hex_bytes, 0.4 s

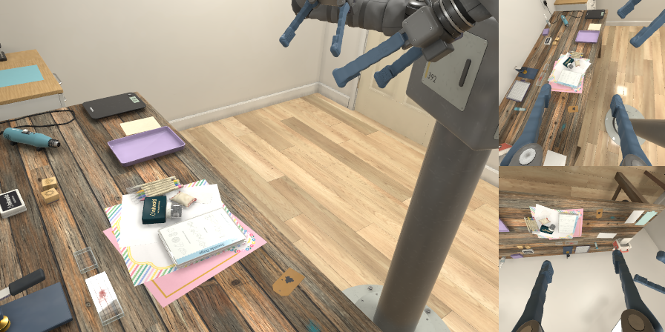R 146 291 937, -40 73 -55, 78 -6 -63, 124. L 213 275 696, -58 73 36, 73 27 63, 124. Camera 1496, 1 56 83, 100 -2 0

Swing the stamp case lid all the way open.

7DD7319837AC84270352984C672AC76739E3852529
